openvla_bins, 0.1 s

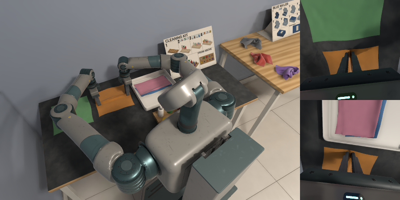R -163 -52 1387, 0 68 74, 42 67 -61, 13. L -355 20 1333, 6 66 75, -42 -67 62, 13. Base. Camera 1810, -4 -66 -75

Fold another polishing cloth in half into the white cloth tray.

128 128 128 128 128 128 20 128 128 128 128 128 128 18 128 128 128
